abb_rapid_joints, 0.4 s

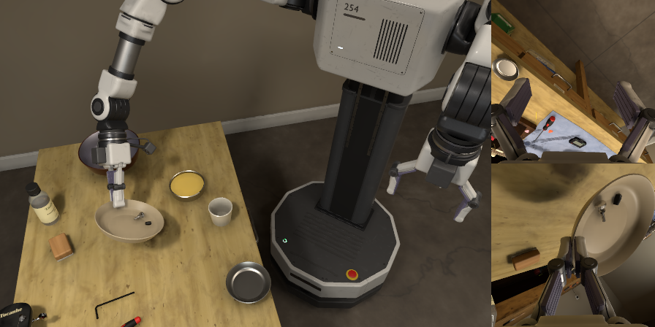R joints 114 24 76 71 -30 -73, 731 -353 104, 56 41 -71, 6 84 53, 2. L joints 149 0 95 0 -54 0, 565 247 317, 0 0 -100, 0 100 0, 96. Torso joints 777. Camera 1070 217 850, -58 -37 -73, -53 85 -1
T_ROB_R: MoveAbsJ [113.5,23.8,76.3,71.4,-30.1,-73.1], vmax, fine, tool0;
T_ROB_R: g_MoveTo 2.2;
T_ROB_L: MoveAbsJ [149.4,-0.1,95.4,0.0,-53.9,0.0], vmax, fine, tool0;
T_ROB_L: g_MoveTo 96.0;
Set_torso [776.9];

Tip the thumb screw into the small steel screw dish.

T_ROB_R: MoveAbsJ [113.4,23.9,76.4,71.6,-30.2,-73.3], vmax, fine, tool0;
T_ROB_R: g_MoveTo 0.0;
